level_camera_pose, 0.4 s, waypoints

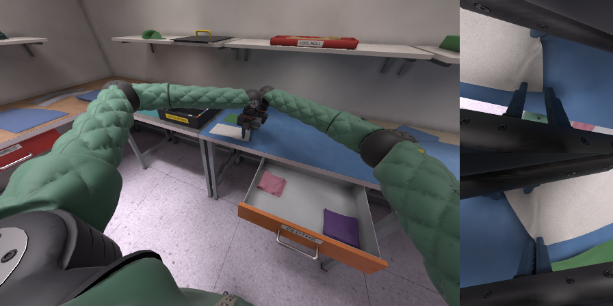R 117 480 760, -32 95 0, -87 -29 41, 3. L 92 475 675, -2 100 5, 91 4 -42, 30. Base. Camera 1259, 0 66 75, 100 0 0
R529620440468595500413471541003 L523619419498600505591504458030 B500500500

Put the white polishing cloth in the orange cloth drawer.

R529620440468595500413471541004 L523622419498600505591504458030
